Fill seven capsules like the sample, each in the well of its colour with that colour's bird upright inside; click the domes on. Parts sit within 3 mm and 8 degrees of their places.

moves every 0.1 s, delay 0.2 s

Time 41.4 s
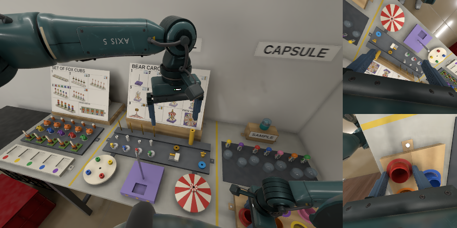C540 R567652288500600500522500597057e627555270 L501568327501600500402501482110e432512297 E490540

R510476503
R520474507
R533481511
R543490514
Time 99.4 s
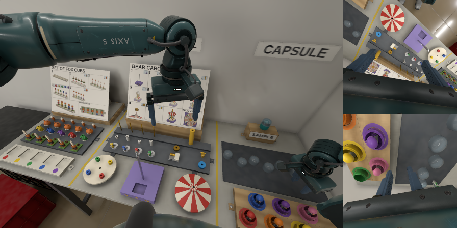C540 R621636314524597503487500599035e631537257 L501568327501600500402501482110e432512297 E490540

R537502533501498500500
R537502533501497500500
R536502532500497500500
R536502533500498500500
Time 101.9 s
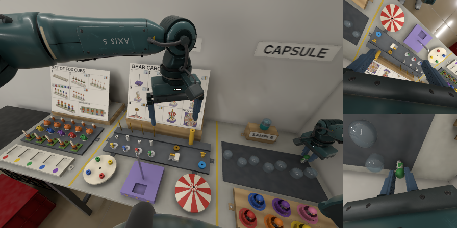C540 R659647348524597505479500598023e619560283 L501568327501600500402501482110e432512297 E490540

R500501500500500500494
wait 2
R500493500
R499484498
R497475491
R493472482500501500500
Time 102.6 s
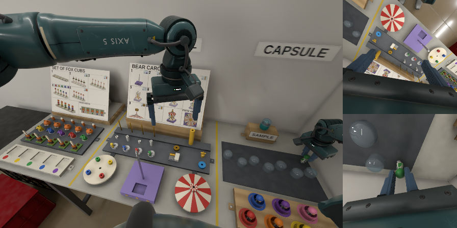C540 R659645347524597505479500598023e621557281 L501568327501600500402501482110e432512297 E490540

R489477470500502500500
R484486461500502500500
R482492456500502500500
R482495455499503501500
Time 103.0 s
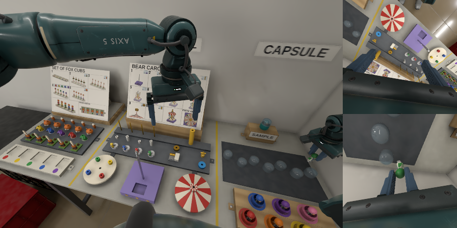C540 R655635338525597505481500598023e629545267 L501568327501600500402501482110e432512297 E490540

R482498454499503501500
R482500454500503500500e503477470
R482500455500503500500e501480471
R481500454
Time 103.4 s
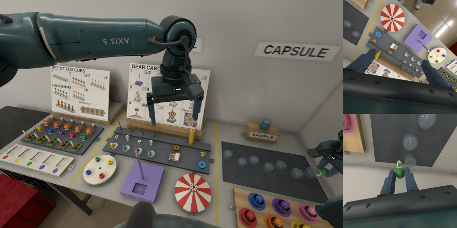C540 R647633317524597504485500599022e632533253 L501568327501600500402501482110e432512297 E490540

R481501454499502500500
R482502455499503500500
R482503455500503500500
R483503456500502500500e495485481
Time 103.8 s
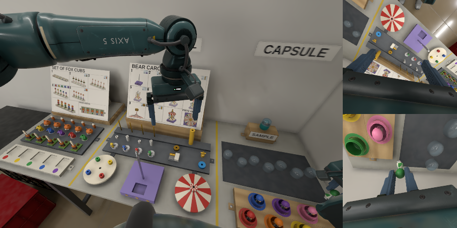C540 R638633297524597503488500599023e631524243 L501568327501600500402501482110e432512297 E490540

R485503461500502500500e496489483
R487503469500502500500e497493487
R491505479e498497494
R495506488
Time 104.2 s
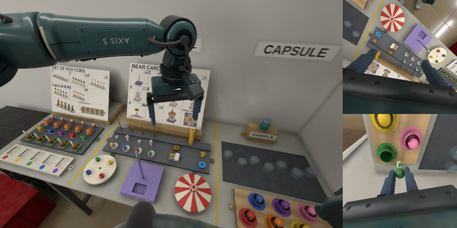C540 R631634279524597502492500600023e629519236 L501568327501600500402501483110e432512297 E490540

R498504494
hold
hold
hold
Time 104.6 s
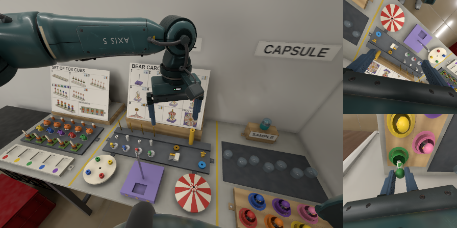C540 R629635274524597502493500600023e629518235 L501568327501600500402501483110e432512297 E490540

hold
R500506500
R499513500
R499517501
R500517501
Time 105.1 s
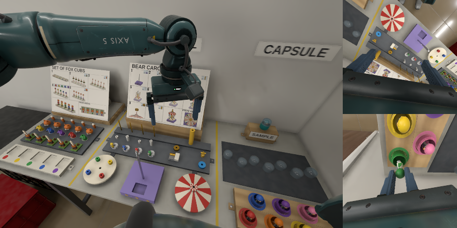C540 R629638274524597502493500600023e630521237 L501568327501600500402501482110e432512297 E490540

R500515500
R500512500
R500507500
R500503500500500500513
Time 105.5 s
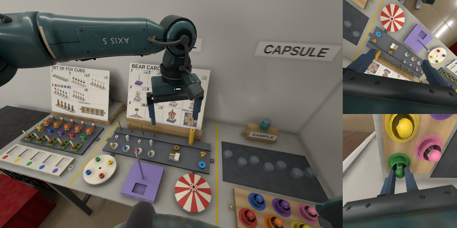C540 R629645274524597502492500600023e631525241 L501568327501600500402501482110e432512297 E490540

R500501500
hold
hold
hold
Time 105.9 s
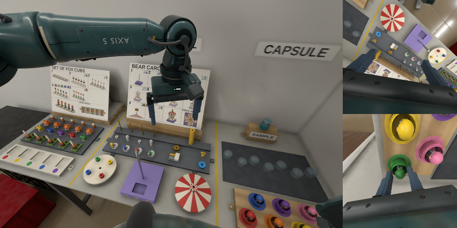C540 R629645274524597502492500600036e631526242 L501568327501600500402501482110e432512297 E490540

R499491501
R497482504
R490480513500500501500
R482483525500501502500
R475489535500501503500
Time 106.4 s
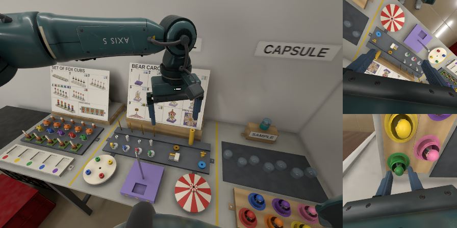C540 R627640275524597502493500600036e630522239 L501568327501600500402501482110e432512297 E490540

R471495541500500504500
R468499544499500504500
R468501544499501504522
R469501544500501504500
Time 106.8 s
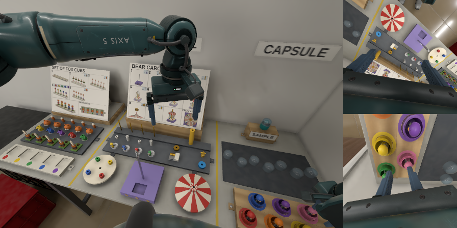C540 R616636291519598501493500600036e632529248 L501568327501600500402501482110e432512297 E490540

R470502543500501504500
R468503544500501504500
R468503544500500504500
R469504543500500504500
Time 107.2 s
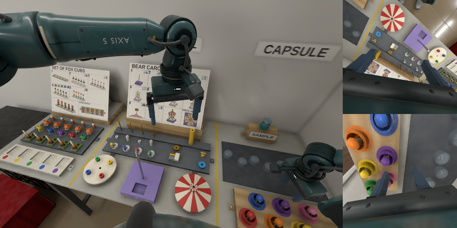C540 R602637311513599500495501600058e630542262 L501568327501600501402501483110e432512297 E490540

R469504544501501504500e485519538
R469504544501501504500e482519537
R469504545501500504500e479520536
R469507542500500504500e476518536
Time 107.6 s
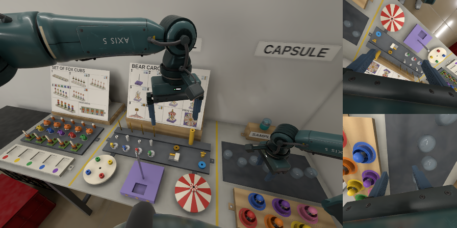C540 R588639330508600500496500600058e624551279 L501568327501600501402501482110e432512297 E490540

R470506542500500503500
R474507536500501503500
R479509528500501503500
R487511518
